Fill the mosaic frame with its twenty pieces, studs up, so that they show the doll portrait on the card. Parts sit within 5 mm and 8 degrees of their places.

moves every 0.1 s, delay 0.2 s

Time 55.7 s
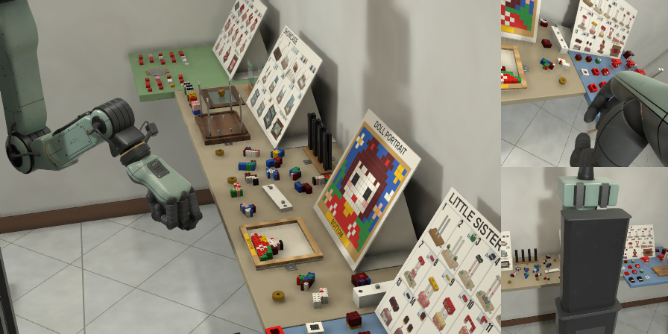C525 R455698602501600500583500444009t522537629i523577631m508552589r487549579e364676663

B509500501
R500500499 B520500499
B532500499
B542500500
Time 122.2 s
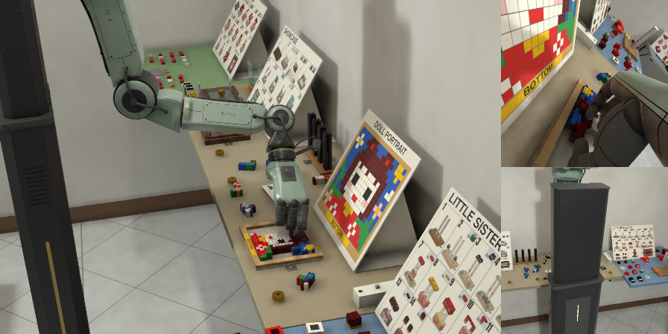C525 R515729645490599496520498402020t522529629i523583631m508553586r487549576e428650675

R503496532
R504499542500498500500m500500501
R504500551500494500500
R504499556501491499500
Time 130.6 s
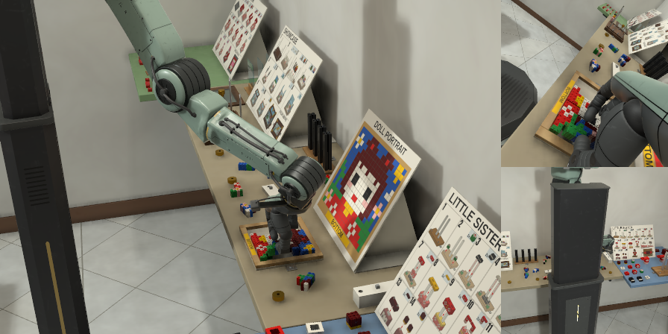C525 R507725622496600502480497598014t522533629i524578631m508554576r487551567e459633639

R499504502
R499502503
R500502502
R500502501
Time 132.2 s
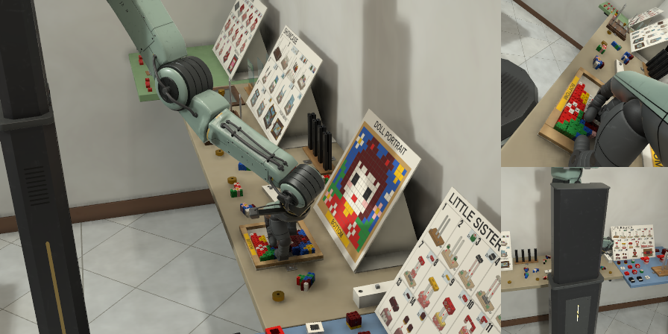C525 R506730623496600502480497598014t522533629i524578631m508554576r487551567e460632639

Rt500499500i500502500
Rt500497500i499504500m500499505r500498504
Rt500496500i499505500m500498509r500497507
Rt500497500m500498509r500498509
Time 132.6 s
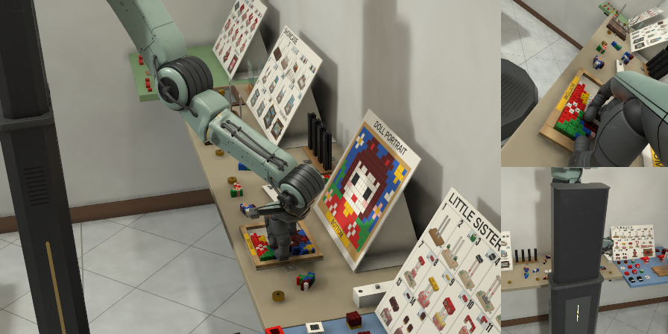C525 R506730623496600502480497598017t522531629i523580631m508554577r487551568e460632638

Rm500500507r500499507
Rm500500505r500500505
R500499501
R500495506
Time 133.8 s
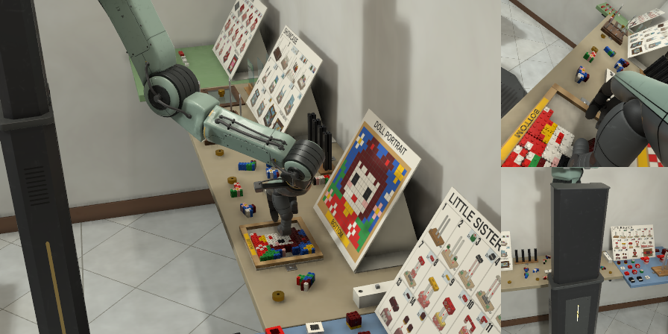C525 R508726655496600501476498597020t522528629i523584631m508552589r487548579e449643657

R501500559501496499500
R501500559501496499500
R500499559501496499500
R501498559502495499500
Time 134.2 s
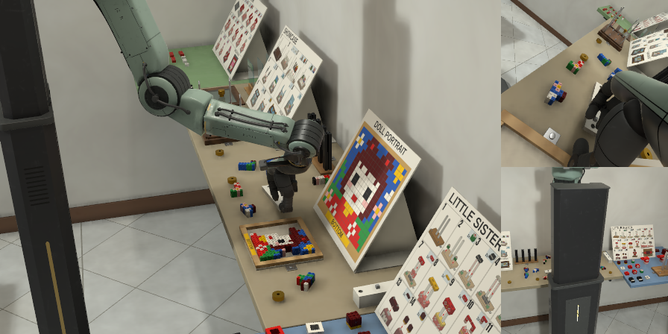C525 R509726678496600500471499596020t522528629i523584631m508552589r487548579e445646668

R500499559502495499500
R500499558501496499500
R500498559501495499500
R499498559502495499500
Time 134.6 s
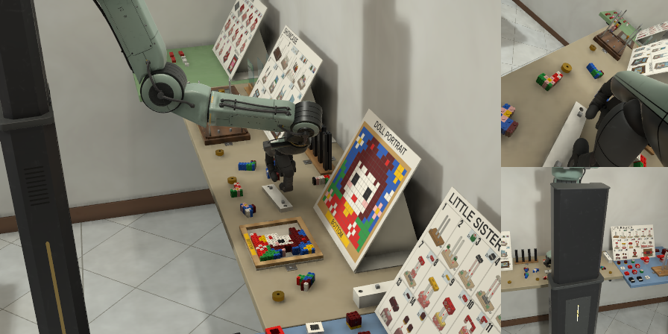C525 R510726705497600500464499593020t522528629i523584631m508552589r487548579e444646675

R499498558502495499500
R499498555502495500500
R498498551502495500500
R498498544501496499500
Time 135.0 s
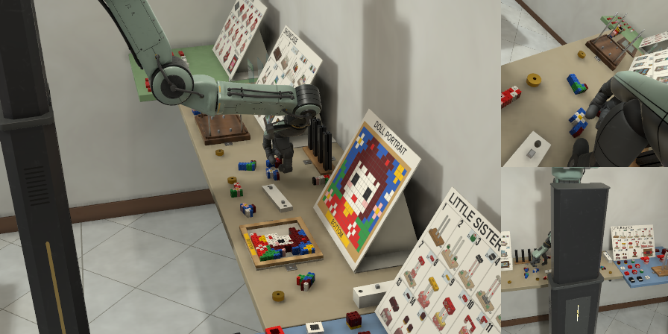C525 R510725730498600501456498590021t522528629i523584631m508552589r487548579e449644684

R499498537501496499500
R499501528501497499500
R500503519501498499500
R500503509
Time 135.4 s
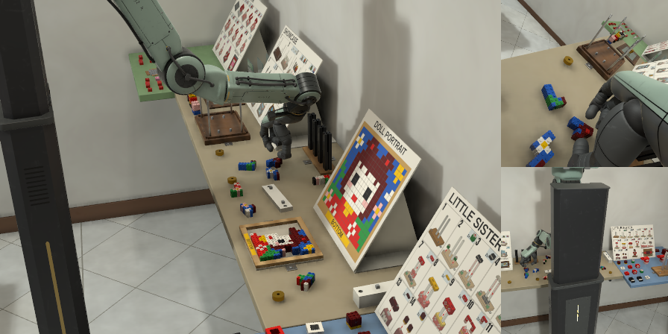C525 R509725747499600501451499587021t522528629i523584631m508552589r487548579e454641691

hold
R500500500501500500500
hold
hold
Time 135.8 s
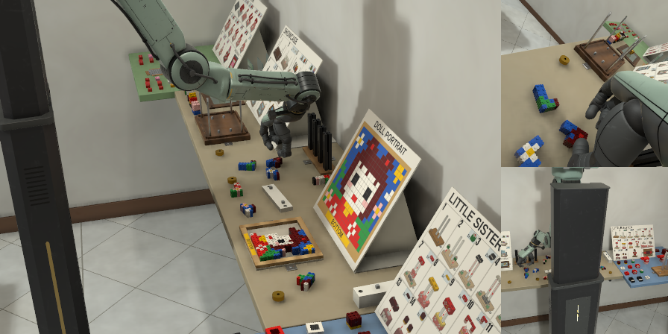C525 R509725749499600501450498587021t522528629i523584631m508552589r487548579e455640692

R500505500
R500511499500499500500
R500513499
R500512500
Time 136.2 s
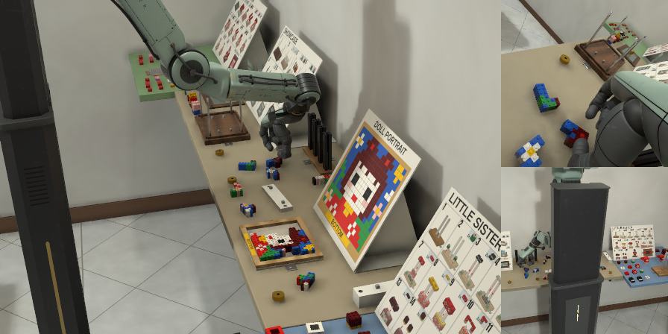C525 R509728749499600502450498586021t522528629i523584631m508552589r487548579e456640693

R500508500
R500504500
hold
hold
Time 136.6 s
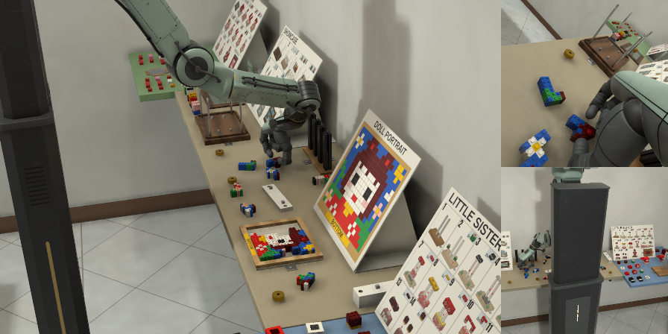C525 R509732749499600502449498586021t522528629i523584631m508552589r487548579e458638694

hold
Rt500504500i500496500
Rt500506500i500495500
Ri501495500
Ri501495500
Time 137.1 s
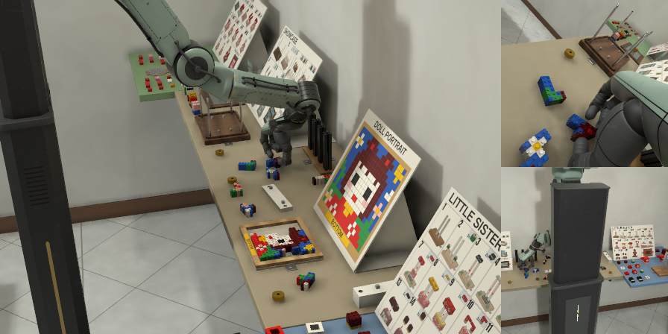C525 R509732749499600502449498586014t522533629i523580631m508552589r487548579e458638694

Ri501495500
Rt500498499i500498499
Rt501501498i500497498m500500497r500500498
Rt501504497i500496497m500500496r500500496
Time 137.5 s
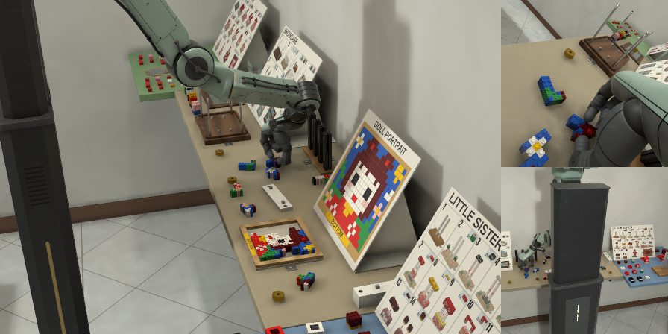C525 R509732749499600502449498586013t522532629i524577631m508552589r487548579e458639694

R500496500t501505498m500500496
R500489500t500506498i501493498m500500496r500500496
R500485494500501500500m500500496r500500497
R502485483500502500500m500500496r500500497
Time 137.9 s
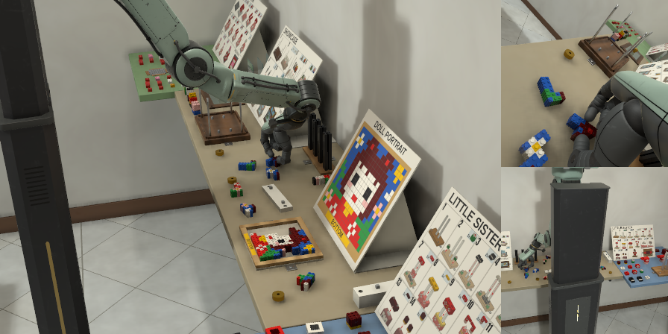C525 R509730749499600502449498586013t523533629i523578631m508552584r487548575e457639693

R502488471500508501500i501493497m500500496r500501497
R504491460500517501500
R504495451500525501500m500500497r500501497
R504496444500531500500
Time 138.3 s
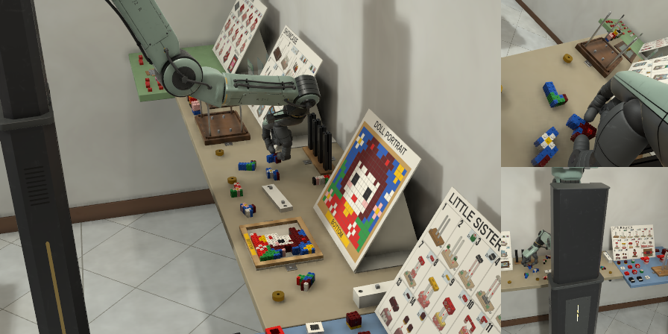C525 R510724737499600502462498592013t523533629i523578631m508552579r487549571e448644685

R505497440499534500500m500501498r500501498
R506497439499535500500
R506498439499536501500m500501499r500502499
R507498439499537501500
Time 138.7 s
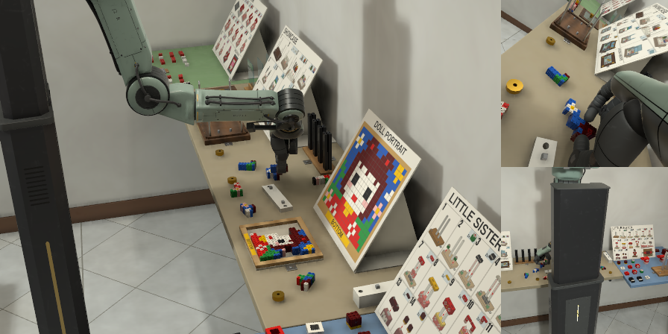C525 R512722712500600503511497599013t523533629i523578631m508553577r487550568e430650675

R507498439499538500500
R507498439499538500500
R507498441499537500500
R507498445499535500500
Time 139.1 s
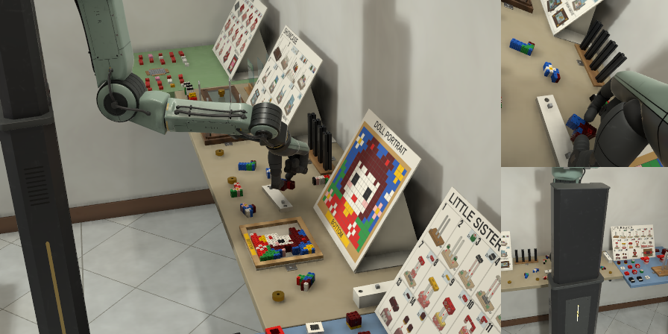C525 R514721685500600504563497577014t523533629i523578631m508554576r487552568e416651674

R507499450498532500500
R506500456498528500500
R505501463499523500500
R504503468499518500500
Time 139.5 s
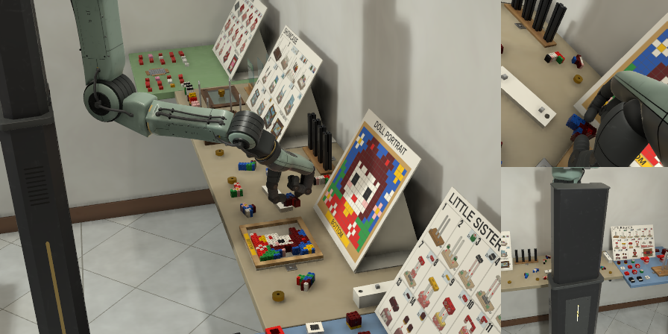C525 R517720663501600504592498539014t523533629i523578631m508554576r487552568e411651675

R504507476498512500500
R503511487
R501510494499501500500
hold
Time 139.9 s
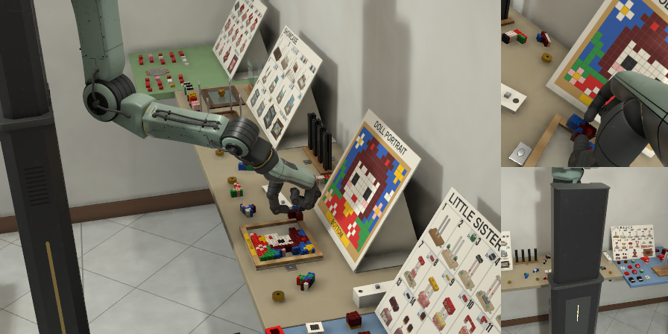C525 R518723652501600503598498521014t523533629i523578631m508554576r487552568e412651675

R500501500
hold
hold
R499501500500500499500
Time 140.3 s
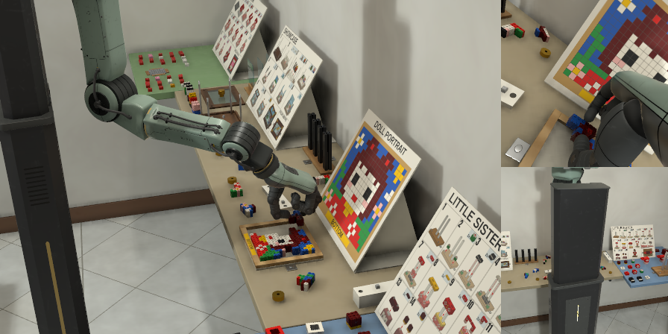C525 R518724652501600503598498521014t523533629i523578631m508554576r487552568e412651675

R499502500500500497500
R499503500
R500503500t499505498i501492496
R500505500
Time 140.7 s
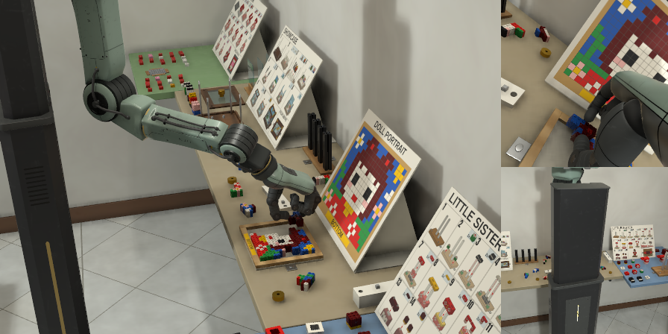C525 R518725652504600503598496521014t523533629i523578631m508554576r487552568e411651675

R500506500
R498504499
R497502499
hold
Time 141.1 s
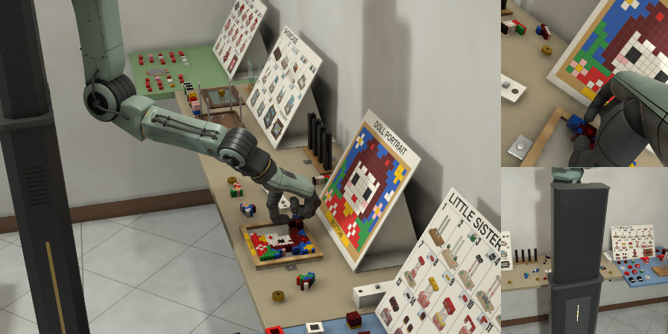C525 R517727652504600503598496521014t522533630i523577631m508554576r487552568e412651675

R499502500
R500504500
R500504499
R501503498
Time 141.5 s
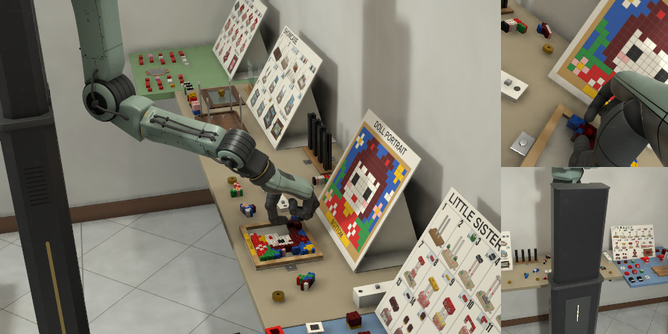C525 R517728652504600503598496521014t522533630i523577631m508554576r487552568e411651675

R502502497
R502501497
R501500499
hold
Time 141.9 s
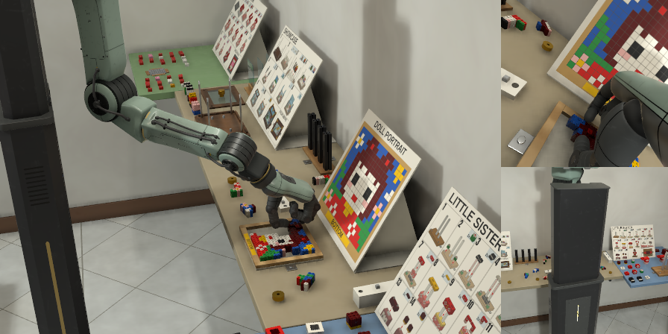C525 R518729650504600503598496521014t522533630i523577631m508554576r487552568e413651675

hold
Rt500504498i501495498
Rt500501499i500498499
Rt500499500i500501500
hold
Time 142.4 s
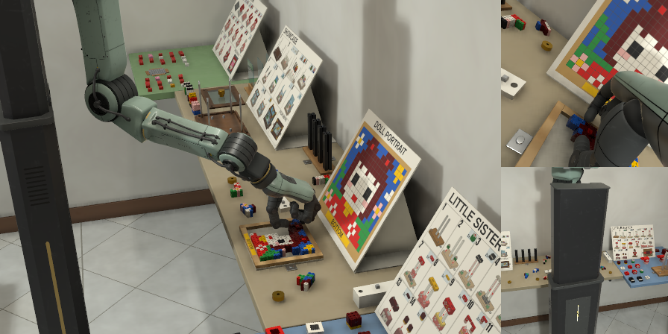C525 R518729651504600503598496521014t522533630i523577631m508554576r487552568e413651675

Rt500498500i500501500
Rt500497500i499504500m500499504r500498504
Rt500496500i499506500m500500507r500497507
Rt500498499m500500507r500497508
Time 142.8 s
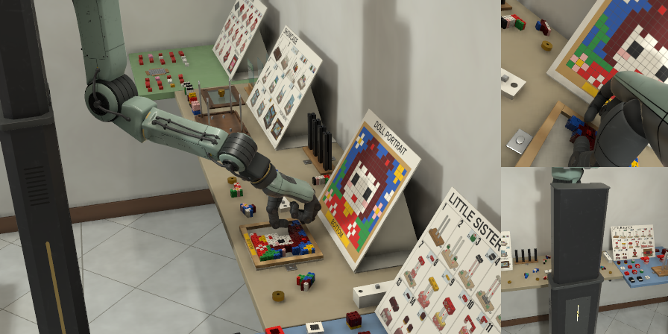C525 R518729651504600503598496521017t522531629i523579631m508553577r487551569e413651675

Rm500500507r500499506
Ri500500499m500499506r500500504
R500498500m500499505r500500503
R500490500
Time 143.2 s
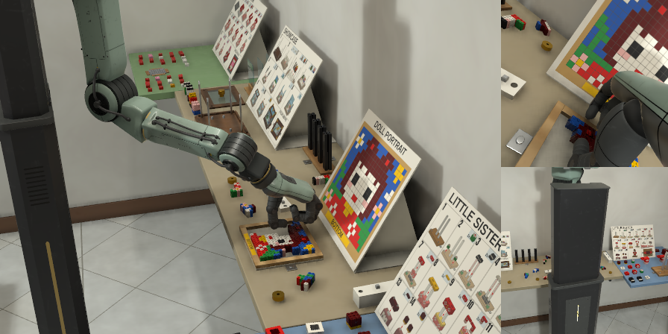C525 R518729651504600503598496521021t522528628i522584631m508553587r487549578e413651675

R501480501
R504469505
R507461509
R512456517501505501500
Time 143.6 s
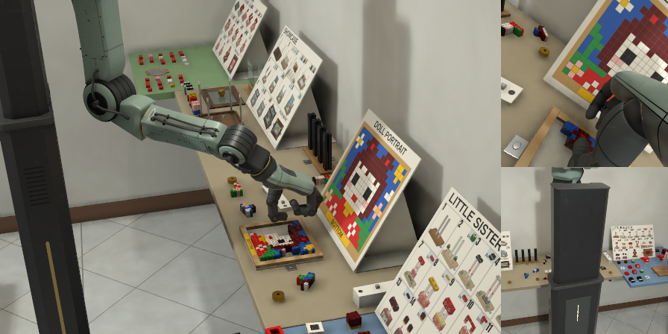C525 R518721651504600502598495521020t522528628i523584630m508552589r487548579e411651675

R518456525502511501500
R520462530501514500500
R519469532501515500500
R519475532502516500500
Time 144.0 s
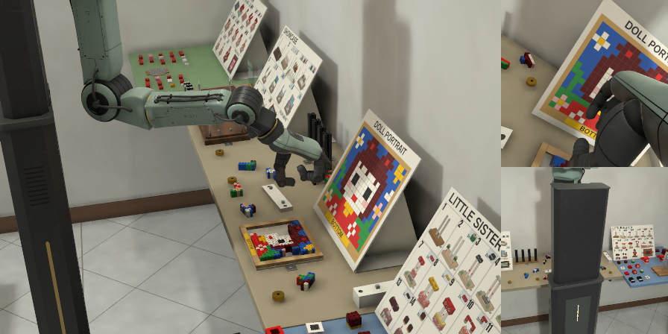C525 R525702661504600503600496507020t522528628i523584630m508552589r487548579e411651675

R518481532502517500500
R516485532502518500500
R515487533502518500500
R513491534502519500500
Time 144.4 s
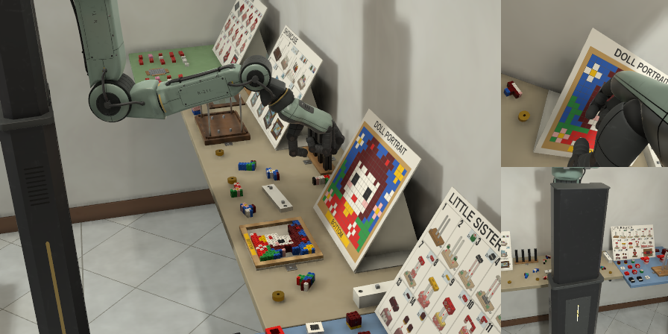C525 R533693675504600504598496481020t522528628i523584630m508552589r487548579e415651674

R511495534502520500500
R511497535502521499500
R508503535502522499500
R505509536502524500500
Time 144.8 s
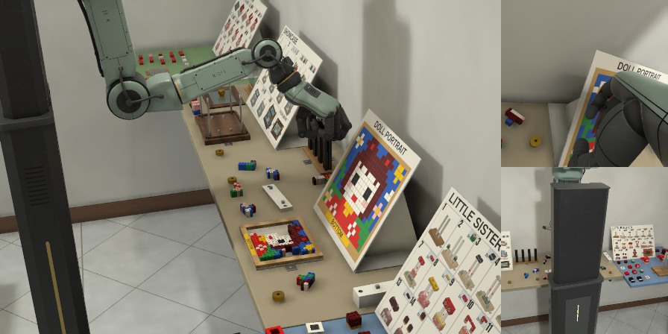C525 R539690691507600505587496452020t522528628i523584630m508552589r487548579e425650677

R503512536502525500500
R500519534502525499500
R496528532502525499500
R494534527502523499500
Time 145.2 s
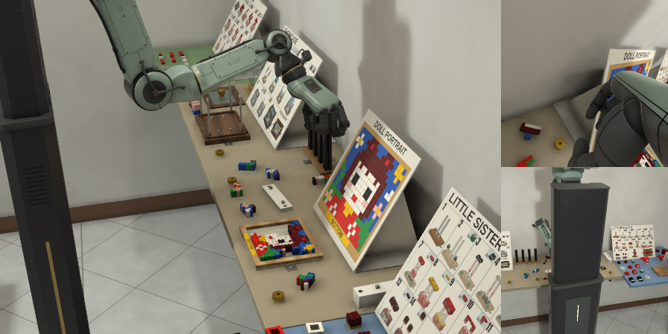C525 R541696706510599504563497422020t522528628i523584630m508552589r487548579e436648686

R493537521501520499500
R493539515501516499500
R495537510502512500500
R497533505501508500500
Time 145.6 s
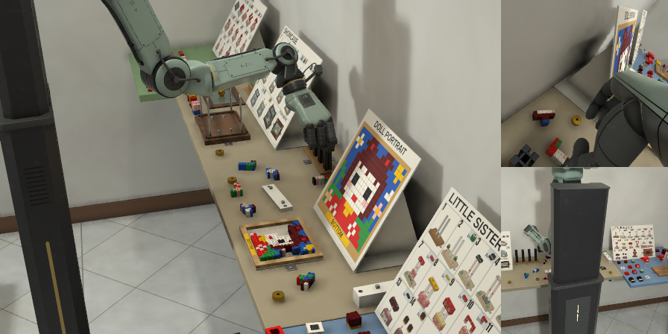C525 R538713716513599502536497407020t522528628i523584630m508552589r487548579e445644695

R499526502501504500500
R499519501
R499509500
R499501500500500500500
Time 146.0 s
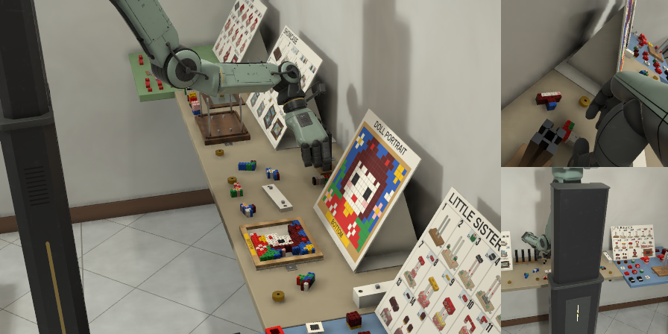C525 R537725718513599502528498404020t522528628i523584630m508552589r487548579e450641699

R500499500
hold
R501502500500501500500t500503500i500498500
R501508499500505500500t500505500i500495500
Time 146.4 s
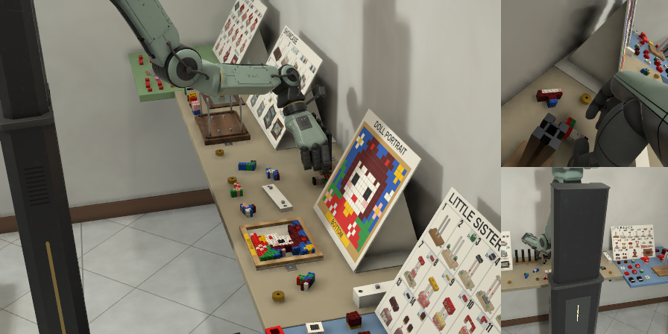C525 R537725718513599502528498404020t522528628i523584630m508552589r487548579e450641699

R500512499500506500500
R499512500500504500500i500495500
R500510500t500502500i500497500
R500507500
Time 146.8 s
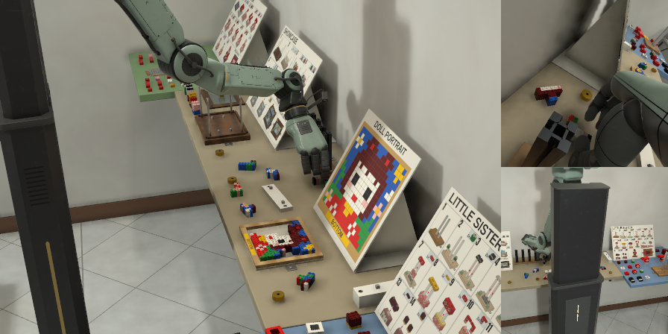C525 R537730717513599501522498402013t522533629i523578630m508552589r487548579e454638702

R500503500t500502500
R500501500t500500499i500498499m500500499
Rt500499500i500499500m500501500
Ri500500501
Rt500502500i500499500m499500500r500500499
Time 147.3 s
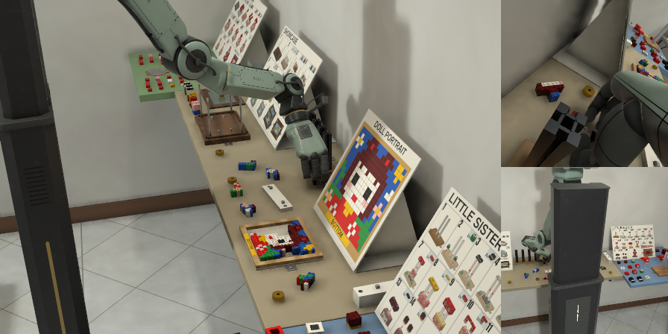C525 R537732717513599501521498402011t522534628i523576630m508553589r487548579e455637703

Rt500502500i500498500m500500501r500500501
Rt500504500i500495500r500500501
Rt500504500
Ri500495500
Ri501495500
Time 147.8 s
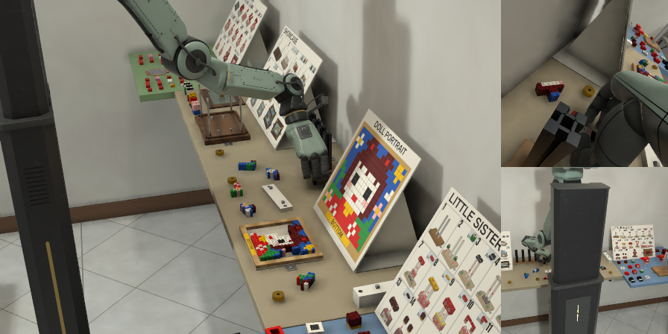C525 R537732717513599501521498402005t522538628i524572631m508553590r487548580e455637703

Rt500502500i500495500
Rt500498500i500499500
Rt501501499i501498498m500500499r500500499
Rt501504498i501496497m500500496r500500496
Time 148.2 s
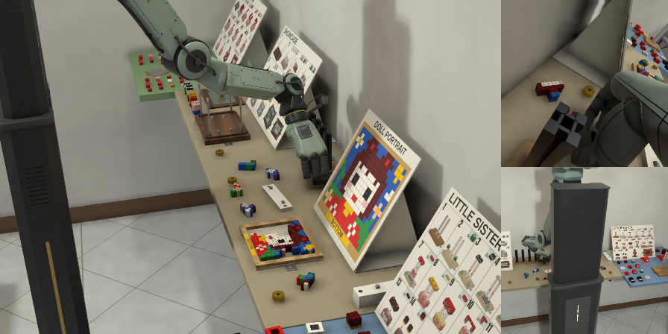C525 R537732717513599501521498402002t522539629i524568631m508553590r487548580e455637703

Rt501507498i501494497
R500497500m500500496r500500496
R500491500m500500496r500500497
R500483499m500500496r500500497
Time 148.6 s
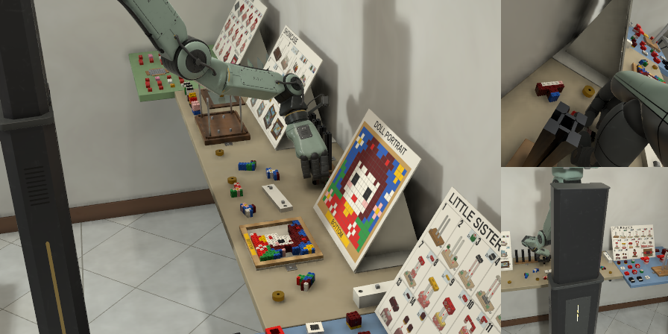C525 R537731717513599501522498402002t522539629i525568631m508553586r487548576e455638703

R500474497m500500496r500500497
R501467493m500500496r500501497
R503460487m500500496r500501497
R504457479
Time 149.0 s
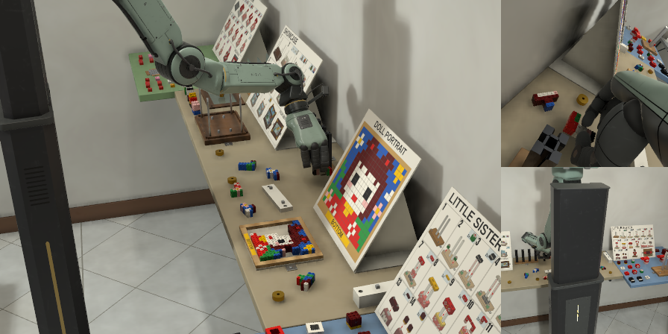C525 R538720716513599501522498402002t522539629i525568631m508553580r487549572e450641699

R504456471m500501497r500501497
R503458466500497500500
R501465465500488500500
R499472465499480500500t501507496r499502499
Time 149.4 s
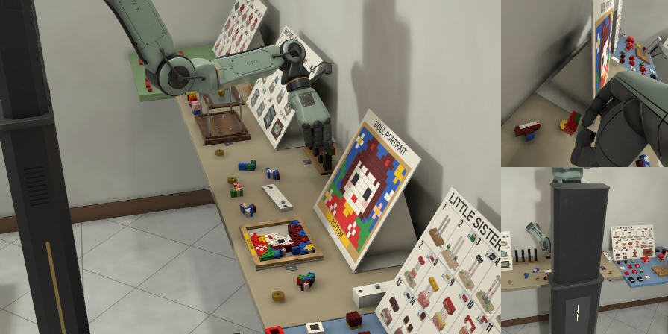C525 R539701704513599502524499403003t522539629i525568631m508554576r487550568e444645691

R497478466499475500500
R496483468499472499500
R495487470499471499500
R494491474500473499500
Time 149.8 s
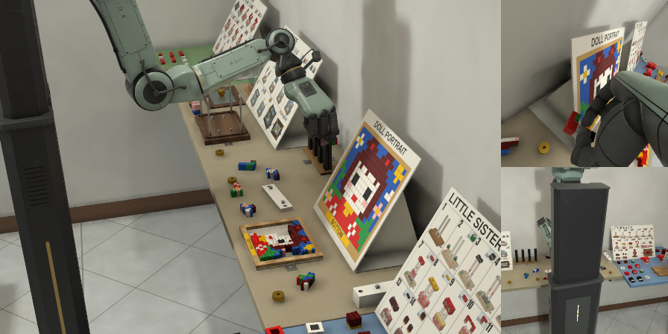C525 R538691690511599507557499418003t522539629i524568631m508554576r486552567e430649680

R494494476500474499500
R493496478500475499500
R492499480500476499500
R493501482500477499500
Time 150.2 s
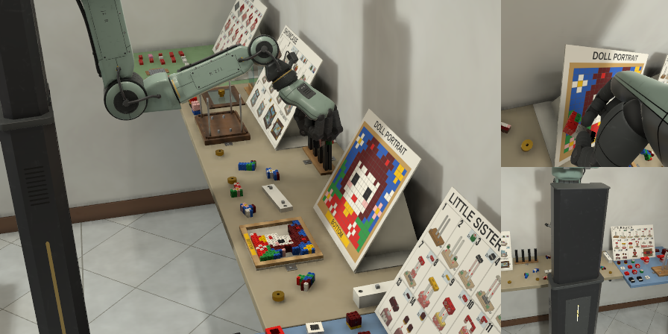C525 R535688679508599511585499448003t522539629i524568631m508554576r486552567e418651675

R493501483500478499500
R492502483500477500500
R491503484500477500500
R491505484500477500500
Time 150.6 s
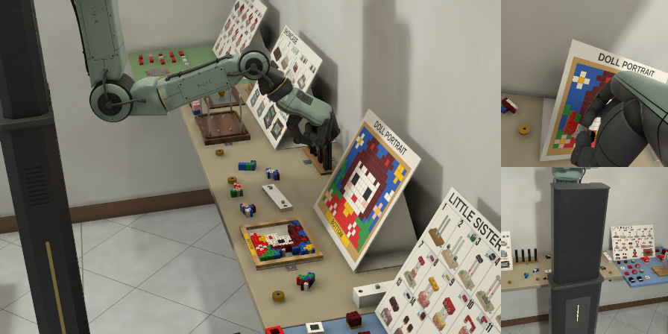C525 R531688672504599513598498481003t522539629i524568631m508554576r486552567e414651674

R490506484500476500500
R490507484500475500500
R489509484500474500500
R487511483500472501500
